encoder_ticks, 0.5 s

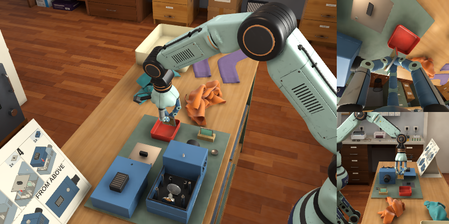R joints 8 32 86 -14 53 84, 538 -126 950, 0 -21 -98, 11 -97 21, 2, tips 0 -12 147, 6 5 146, -6 5 146. Torso joints 265. Base. Camera 136 634 1679, 36 -68 -64, -89 -45 -2
2135,2411,3029,1894,2647,3007,2,0,-12,147,6,5,146,-6,5,146,265,0,0,2048

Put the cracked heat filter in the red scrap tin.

2135,2524,2942,1698,2618,3141,0,0,-4,143,-1,0,142,1,-1,142,265,0,0,2048
